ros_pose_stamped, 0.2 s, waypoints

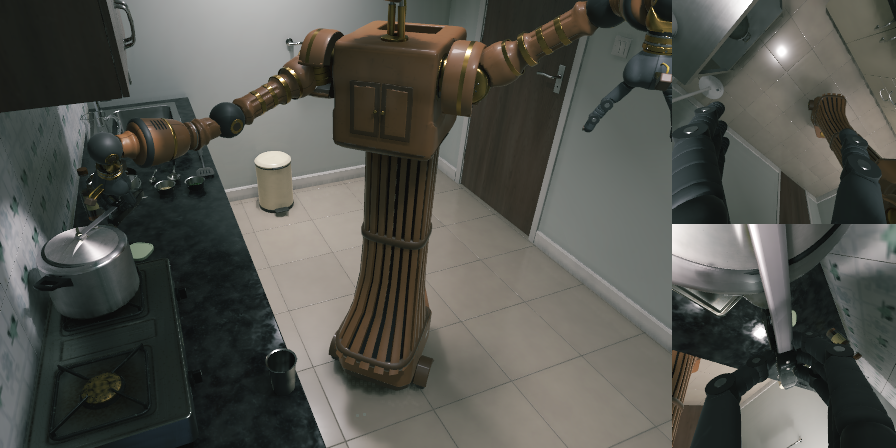R 655 -577 311, -26 -39 -88, 21 -92 34, 18, tips 0 -16 143, 23 9 146, 0 20 146, -23 17 145. L 425 601 627, 0 0 -100, 0 -100 0, 126, tips 0 76 145, 23 -74 147, 0 -74 147, -23 -74 147. Camera 1448 438 983, -76 -34 -55, -41 91 -1
right_pose: {position: {x: 0.6546, y: -0.5768, z: 0.3114}, orientation: {x: 0.967, y: 0.080, z: -0.148, w: 0.190}}
right_gripper: {position: 0.0182}
right_thumb: {thumb_x: 0.0000, thumb_y: -0.0162, thumb_z: 0.1433}
right_index: {index_x: 0.0230, index_y: 0.0092, index_z: 0.1461}
right_middle: {middle_x: 0.0000, middle_y: 0.0197, middle_z: 0.1455}
right_ring: {ring_x: -0.0230, ring_y: 0.0172, ring_z: 0.1453}
left_pose: {position: {x: 0.4253, y: 0.6012, z: 0.6268}, orientation: {x: -1.000, y: 0.000, z: 0.001, w: 0.000}}
left_gripper: {position: 0.1261}
left_thumb: {thumb_x: 0.0000, thumb_y: 0.0757, thumb_z: 0.1449}
left_index: {index_x: 0.0230, index_y: -0.0741, index_z: 0.1465}
left_middle: {middle_x: 0.0000, middle_y: -0.0741, middle_z: 0.1465}
left_ring: {ring_x: -0.0230, ring_y: -0.0741, ring_z: 0.1465}

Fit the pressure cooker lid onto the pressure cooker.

right_pose: {position: {x: 0.6555, y: -0.5777, z: 0.3120}, orientation: {x: 0.967, y: 0.080, z: -0.148, w: 0.190}}
right_gripper: {position: 0.0043}
right_thumb: {thumb_x: 0.0000, thumb_y: -0.0112, thumb_z: 0.1413}
right_index: {index_x: 0.0230, index_y: 0.0062, index_z: 0.1451}
right_middle: {middle_x: 0.0000, middle_y: 0.0167, middle_z: 0.1445}
right_ring: {ring_x: -0.0230, ring_y: 0.0152, ring_z: 0.1453}
left_pose: {position: {x: 0.4246, y: 0.6016, z: 0.6268}, orientation: {x: -1.000, y: -0.001, z: 0.001, w: 0.000}}
